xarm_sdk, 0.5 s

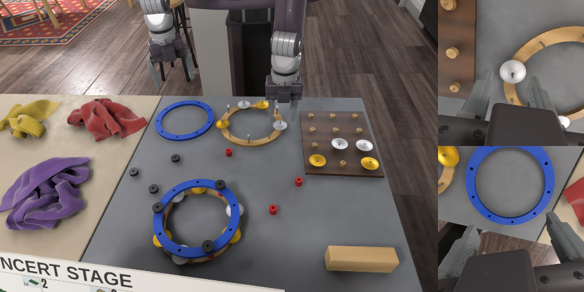R 314 -227 150, 0 1 -100, 43 -90 -1, 94. L 369 96 56, 0 0 -100, -1 -100 0, 49. Base. Camera 1015 57 592, -68 -17 -71, -14 98 -10
right.set_servo_cartesian([314.0, -227.0, 150.2, -179.6, 0.0, 25.7])
right.set_gripper_position(850)
left.set_servo_cartesian([369.3, 95.8, 55.6, -179.8, -0.2, -0.8])
left.set_gripper_position(444)
base.move(0.0, 0.0, 0.0)

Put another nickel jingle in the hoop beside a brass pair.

right.set_servo_cartesian([314.2, -226.7, 150.2, -179.6, 0.0, 25.7])
left.set_servo_cartesian([410.8, 180.1, 72.0, -180.0, -0.1, 16.8])
base.move(-0.2, -0.2, 0.0)
